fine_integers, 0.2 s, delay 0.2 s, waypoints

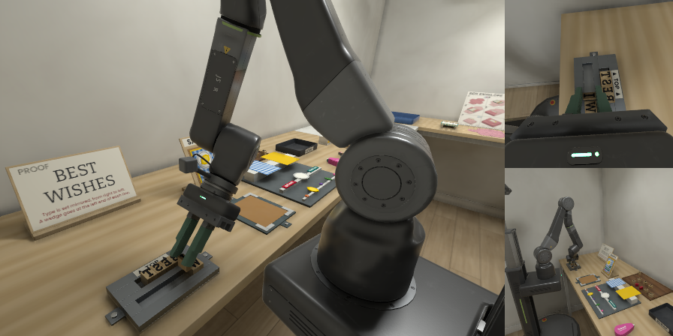R 279 219 61, -12 63 -77, 98 19 0, 24. Base. Camera -80 370 380, 71 -60 -37, -64 -77 4
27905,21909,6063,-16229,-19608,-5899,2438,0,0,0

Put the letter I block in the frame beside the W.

27879,22032,5256,-16184,-19631,-5874,1826,5,2,-3
